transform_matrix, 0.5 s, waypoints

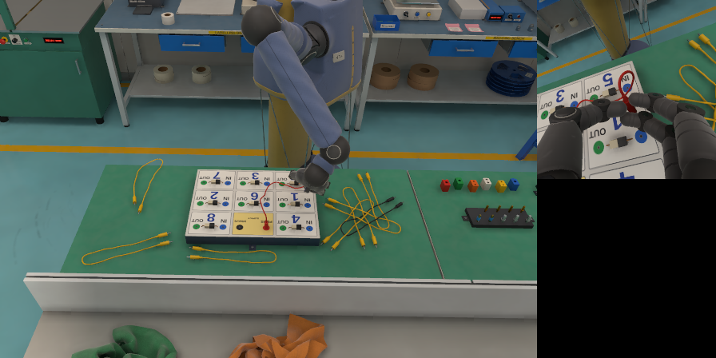R 483 -629 109, -46 46 -76, 86 44 -25, 0, tips 0 -11 158, 15 12 160, -15 1 156. Base. Camera 1166 -1550 1194, -50 53 -68, 71 70 2
matrix: -0.215 0.862 -0.459 0.483 0.771 0.438 0.462 -0.629 0.600 -0.255 -0.759 0.109; gripper: 0.000; thumb: 0.000 -0.011 0.158; index: 0.015 0.012 0.160; middle: -0.015 0.001 0.156
base: 0.000 0.000 0.000

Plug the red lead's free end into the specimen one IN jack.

matrix: -0.217 0.865 -0.451 0.484 0.764 0.439 0.473 -0.628 0.607 -0.242 -0.757 0.095; thumb: 0.000 0.001 0.150; index: 0.015 -0.005 0.150; middle: -0.015 -0.002 0.153
